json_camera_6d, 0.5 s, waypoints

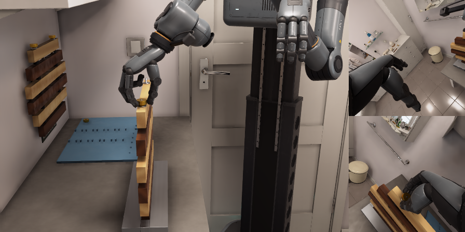R -81 -41 954, 2 94 33, -95 12 -28, 22, tips 17 26 124, 25 65 125, 6 66 125, -13 40 66. L 265 -154 919, 2 94 33, 23 -32 92, 96, tips 17 13 122, 29 -106 123, 6 -107 125, -18 -107 121. Camera 627, -2 -94 -33
{"right": {"position": [-0.081, -0.041, 0.954], "rotation": [0.305, 0.312, -0.900, -0.952, 0.117, -0.282], "gripper": 0.022, "thumb": [0.017, 0.026, 0.124], "index": [0.025, 0.065, 0.125], "middle": [0.006, 0.066, 0.125], "ring": [-0.013, 0.040, 0.066]}, "left": {"position": [0.265, -0.154, 0.919], "rotation": [-0.973, -0.058, 0.225, 0.231, -0.324, 0.917], "gripper": 0.096, "thumb": [0.017, 0.013, 0.122], "index": [0.029, -0.106, 0.123], "middle": [0.006, -0.107, 0.125], "ring": [-0.018, -0.107, 0.121]}}

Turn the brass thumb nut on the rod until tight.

{"right": {"position": [-0.080, -0.040, 0.953], "rotation": [0.006, 0.332, -0.943, -1.000, 0.021, 0.001], "gripper": 0.003, "thumb": [0.018, 0.042, 0.120], "index": [0.025, 0.059, 0.123], "middle": [0.006, 0.057, 0.122], "ring": [-0.013, 0.040, 0.063]}, "left": {"position": [0.266, -0.153, 0.919], "rotation": [-0.973, -0.059, 0.224, 0.230, -0.325, 0.917], "gripper": 0.096, "thumb": [0.017, 0.013, 0.122], "index": [0.029, -0.106, 0.123], "middle": [0.006, -0.107, 0.125], "ring": [-0.018, -0.107, 0.121]}}
